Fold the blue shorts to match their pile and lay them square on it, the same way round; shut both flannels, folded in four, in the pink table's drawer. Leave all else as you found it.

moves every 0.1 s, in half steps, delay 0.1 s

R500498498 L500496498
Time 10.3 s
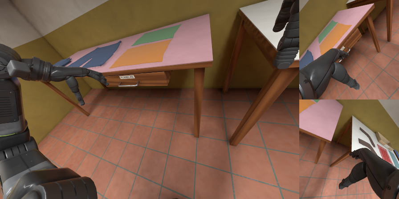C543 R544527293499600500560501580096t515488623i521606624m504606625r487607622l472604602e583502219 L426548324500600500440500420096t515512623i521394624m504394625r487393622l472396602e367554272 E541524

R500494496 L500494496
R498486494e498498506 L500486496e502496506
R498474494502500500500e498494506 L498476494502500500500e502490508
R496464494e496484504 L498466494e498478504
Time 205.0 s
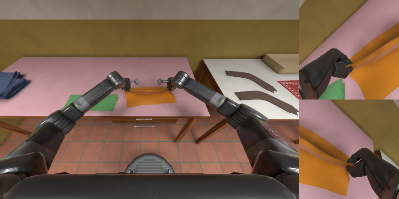C553 R534632374500600505499495600000t515546622i520556626m504554624r487549622l473552609e595592296 L461632373500600505501505400000t515457622i521444626m503448625r488453622l472451610e405598290 E500552

R500462500516500499500 L500462502514500501500
R500462504518500499500 L498462506518500499500
R500464508518500499500e510490500 L498464510518500499500
R503464512518500499500 L501464512518500499500
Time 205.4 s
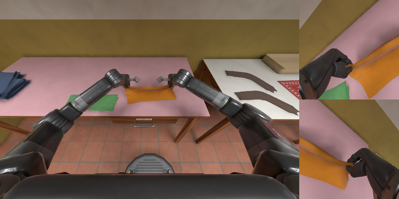C553 R534625375500599515499485599000t515546622i520556626m504554624r487549622l473552609e597591295 L461625374500599515501515401000t515457622i521444626m503448625r488453622l472451610e404597290 E500552

R503464514518500499500 L501464516518500499500
R501464518518500499500 L501464518518500499500e494492502
R501464518518500499500 L501466518518500499500e496492502
R501468518516500499500 L501470518518500499500e498494502
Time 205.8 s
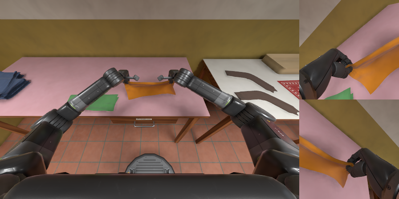C553 R534618379500596527499473596000t515546622i520556626m504554624r487549622l473552609e598589295 L461618378499596527501527404000t515457622i521444626m503448625r488453622l472451610e403596290 E500552

R501472516516500499500 L501474516516500499500
R501480512512500499500 L501480512510500500500
R500486508508500500500 L500484508506500500500
L500490504504500500500
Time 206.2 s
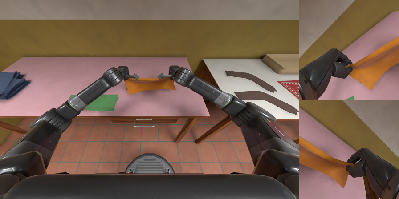C553 R534614382500593536499464593000t515545622i520556625m504554624r487549622l473552609e598589296 L461614382499594535501535406000t515457622i521444626m503448625r488453622l472451610e403595291 E500552

hold
hold
hold
hold
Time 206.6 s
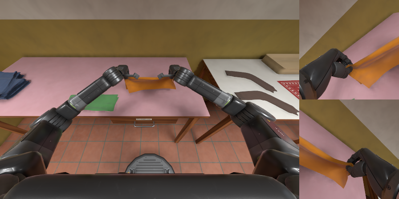C553 R534613383500593537499463593000t515545622i520556625m504554624r487549622l473552609e598589296 L461613382499593536501536407000t515457622i521444626m503448625r488453622l472451610e403595291 E500552

hold
R502498496
hold
hold
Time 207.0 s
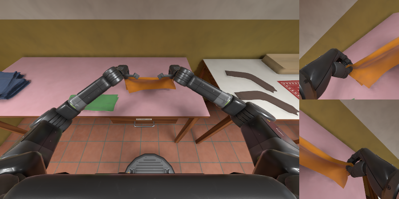C553 R534613383500593537499463593000t515545622i520556625m504554624r487549622l473552609e598589295 L461613382499593536501536407000t515457622i521444626m503448625r488453622l472451610e403595291 E500552

R502498498
hold
hold
hold
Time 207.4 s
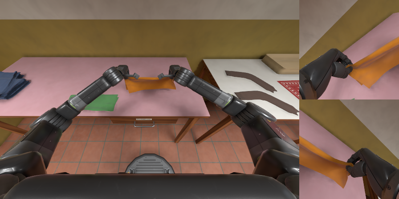C553 R534613383500593537499463593000t515545622i520556625m504554624r487549622l473552609e598589295 L461613382499593536501536407000t515457622i521444626m503448625r488453622l472451610e403595291 E500552

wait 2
R500496492 L498496492
R499496486496502500500 L497494486498500500500
R499494478494502500500 L497494478494500500500
R499492472492500500500 L497492472492500500500
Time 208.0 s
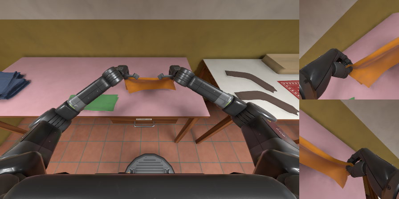C553 R534613380500594534499466594000t515545622i520556625m504554624r487549622l473552609e599589295 L461613379500594534501534406000t515457622i521444626m503448625r488453622l472451610e402595290 E500552

R498490466492500500500 L498490464490500500500
R500490460490500500500 L498490460490500500500
R500490458488500501500 L498490458490500500500
R498490458488500501500 L498492458490500500500
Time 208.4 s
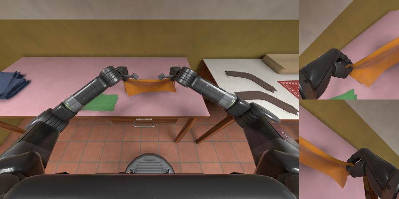C553 R534612373500596528499472596000t515546622i520556626m504554624r487549622l473552609e601588294 L461611373500596528501528404000t515457622i521444626m503448625r488453622l472451610e400595289 E500552

R498490460488500499500 L496492458488500501500
R498492460488500499500 L496492458488500501500
R498494460488500501500e510490498 L496492458488500501500
R498496458488500501500e510490498 L498494458488500501500
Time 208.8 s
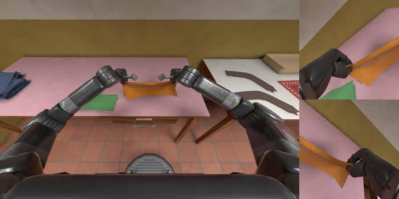C553 R534610365500598520499480598000t515546622i520556626m504554624r487549622l473552609e602587294 L461610364500598521501521402000t515457622i521444626m503448625r488453622l472451610e399594288 E500552

R498496458488500501500 L498496458488500501500
R498496456488500501500 L498498458488500501500
R500496454488500501500 L498498454488500501500
R498498452486500501500 L498496452488500503500e492492498
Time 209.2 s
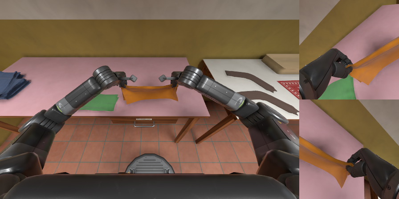C553 R534610356500599512499488599000t515546621i520556626m504554624r487549622l473552609e604586293 L461610355500599513501513401000t515457622i521444626m503448625r488453622l472451610e397594287 E500552

R498498450486500501500 L498496448486500503500
R498498448486500501500 L496496448486500501500
R497498446486500501500 L495500446486500501500
R498498448486500499500 L498498448486500501500
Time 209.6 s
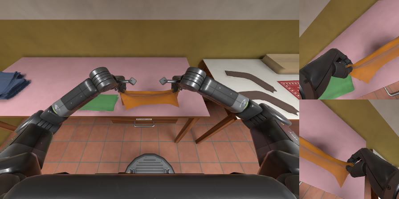C553 R534610344500600502499498600000t515546621i520556626m504554624r487549622l473552609e605587292 L461610344500600502501502400000t515457622i521444626m503448625r488453622l472451610e395593286 E500552

R500498454486500499500 L498498454486500501500
R500500460486500501500 L498498460486500501500
R499500470486500501500 L499500472486500501500
R499500482486500501500m501491496 L499500482486500501500
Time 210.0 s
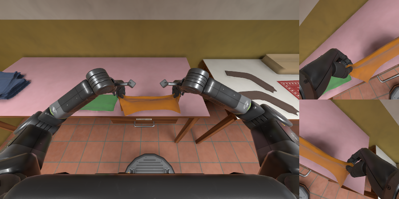C553 R535610337500600492499508600000t515546621i520556626m504554624r487549622l473552609e605587292 L461610336500600493501493400000t515457622i521444626m503448625r488453622l472451610e395593286 E500552

R500510502486500501500 L500512500486500501500
R501524516486500501500 L499524516484500501500
R501532524486500501500 L501532526486500501500
R501532528488500501500 L501530530488500501500
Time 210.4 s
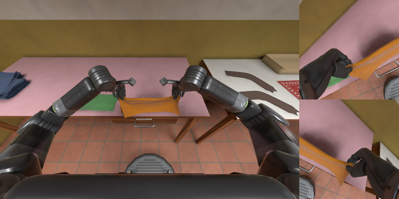C553 R534614339500599484499516599000t515546621i520556626m504554624r487549622l473552609e603588293 L461614339501599484501484401000t515457622i521444626m503447625r488453622l472451610e397594287 E500552

R504530532488500501500 L501528530490500500500
R502526532490500500500e489498513 L502524532490500500500i498525489
R502522532492500500500 L502524532490500500500
R502522534492500500500 L502524534492500500500
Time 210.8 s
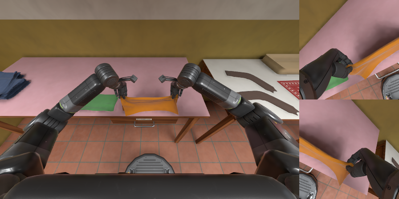C553 R534620346500597476500524597000t515546621i520556626m504554624r487549622l473552609e601588295 L461620345501597476501476403000t515456622i522445627m503447625r488453622l472451610e401595289 E500552

R502526532492500500500 L502526532492500500500t505469483m502511494
R501526530492500500500 L501526530492500500500
R503528528494500498500 L499528528494500500500
R501528528494500498500 L501528528494500500500
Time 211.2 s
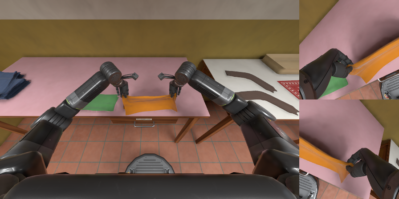C553 R534626352500595470500530595000t515546621i520556626m504554624r487549622l473552609e597589297 L461626351501595470501470405000t515456622i523444627m504447626r488453622l472451610e404595292 E500552

R501530528494500500500 L499530528494500500500
R501530526494500500500 L501530526494500500500
R503530526494500500500 L501530526494500502500
R501530526494500500500 L501530526494500502500
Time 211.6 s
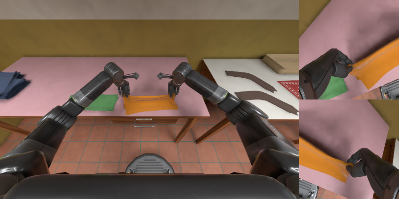C553 R534632358501594465500535594000t515546621i520556626m504554624r487549622l473552609e593590299 L461632357501594465501465406000t515456622i523444627m504447626r488453622l472451610e408595294 E500552

R501530526494500500500 L501530526494500500500
R501528526494500500500 L499528526494500500500
R501526528494500500500 L499526528494500500500
R501524530494500500500 L501524530494500500500
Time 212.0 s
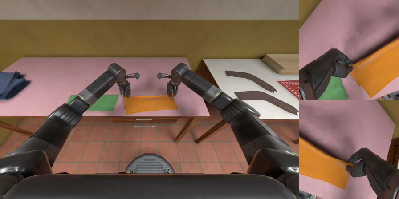C553 R534639363500592461500539592000t515546621i520556626m504554624r487549622l473552609e587590301 L461639363500592461501461408000t515456622i523444627m504447626r488453622l472451610e413595297 E500552

R503522528494500500500 L501522528
R501518524 L501518524498500500500
R501512518 L499512518
R501508512500500498500 L501506514
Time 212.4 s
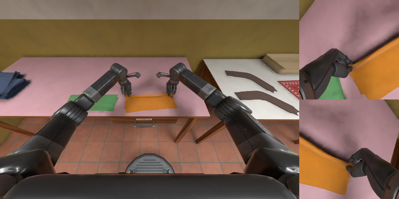C553 R534643368500591458499542591000t515546621i520556626m504554624r487549622l473552609e582590303 L461643368501591458501458409000t515456622i523444627m504447626r488453622l472451610e418594299 E500552

R502502506 L500502506500500500500
R500498502500500500500
hold
hold
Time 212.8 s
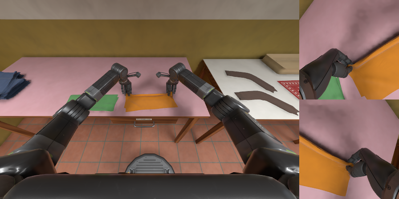C553 R534643370501591458500542591000t515546621i520556626m504554624r487549622l473552609e581590304 L461643369501591458501458409000t515456622i523444627m504447626r488453622l472451610e419594300 E500552

hold
R502498498502500500500t504523487i500480491m501493497r500502500l499501500 L500498500502500500500t504474486i497522490m501510495r500499500l500499500
R502496500504500500500t502507496i501492496m500501499r500508501l499506500 L500496502504500500500t502490495i498509495m500500497r499492500l499493500
R502496504508500500500t500488502i502506499m500510501r500512500l499515500 L500496504508500500500t501510501i499491500m500490499r499480502l499481501
R500494506510500500500t500481503i503510500m500512501r500516500l501512500 L500494506510500500500t501518502i500489499m500488499r500485500l500481500
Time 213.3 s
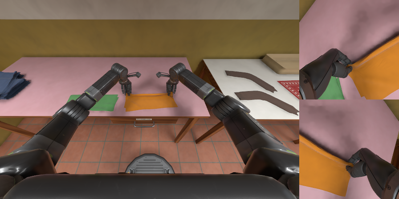C553 R534643370501592460500540592000t516544621i521558625m504558624r487557622l472558609e582590304 L461643370501592461501461408000t515456621i521442626m504443625r487444622l471443610e418594300 E500552

R498494508512500499500t499478503i501511500m500511501r500511499l501510500 L500496508512500499500t500521503i500489499m501488500r501492499l501488499
R498496510514498499500t500488502i500507501m500505501r500506500l501506500 L500496510514500499500t499512502i500495499m500494501r501495499
R502498510516500499500t500497500i500502500r500502500l500504500 L500498510516500499500t500504501e488500497
R502498510518500499500t500501500 L502496510516500499500r500497500
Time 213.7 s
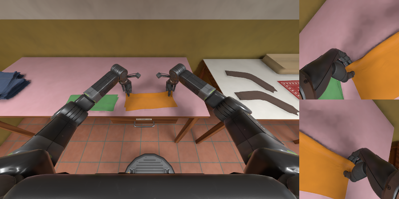C553 R535643373501596470500530596028t515526624i521568625m504568626r487568622l473569609e584591302 L461643373500596471501471404027t515475625i521432625m504432625r488432622l472431609e416595298 E500552

R500500510516500499500i500499500 L500498510516500499500t500499500
R498500510516500499500 L500500510516500499500
R500502510516500499500 L500502510516500499500
R500502508516500499500 L502502508516500499500
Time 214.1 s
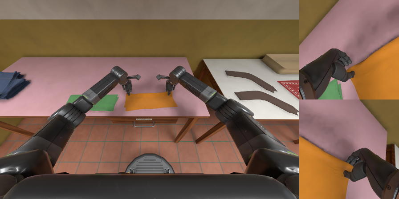C553 R534643376501598480499520598027t515526624i521567626m504568626r487568622l473570609e585592301 L461643375500598480501480402027t515474625i521432625m504432625r488432622l472431609e414596297 E500552

R502504508516500499500 L500504508516500499500
R500502510516500501500 L500502510516500499500
R500500510516500501500e508500496 L500500510514500499500
R501498512512500499500e504498498 L500498510512500499500
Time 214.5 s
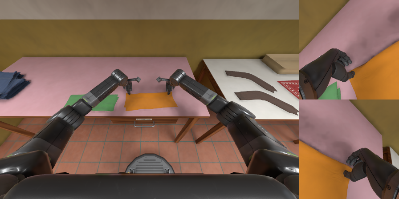C553 R534645379500600492499508600027t515526624i521567626m504568626r487568622l473570609e587594299 L461645378500600491501491400027t515474625i521432625m504432625r488432622l472431609e413598295 E500552

R501496514510500500500 L501498514510500500500
R499498514506500500500 L501498514508500500500
R501498514506500500500 L501498516506500500500
R501498514506500500500 L501496514506500500500
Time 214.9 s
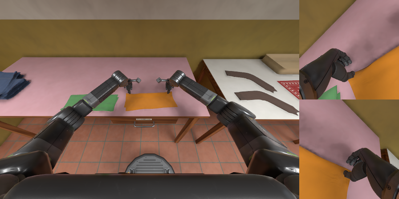C553 R534645382500600496499504600027t515526624i521567626m504568626r487568622l473570609e587594299 L461645381500600496501496400027t515474625i521432625m504432625r488432622l472431609e414598295 E500552

R501498512506500500500 L501496512
R500496510506500500500 L500496510504500500500
R500496508 L500496508504500500500
R500496506 L500496506504500500500
